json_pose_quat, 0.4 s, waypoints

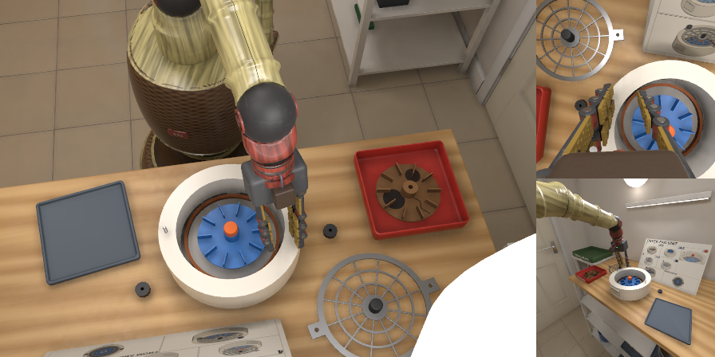R 589 390 136, 23 16 -96, 57 -82 0, 36. Camera 942 459 1025, -45 -12 -88, -25 97 0
{"arm": {"position": [0.589, 0.390, 0.136], "rotation": [0.042, -0.945, -0.295, -0.135], "gripper": 0.036}}

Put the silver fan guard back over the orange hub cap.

{"arm": {"position": [0.607, 0.544, 0.106], "rotation": [0.133, -0.867, -0.342, -0.337]}}
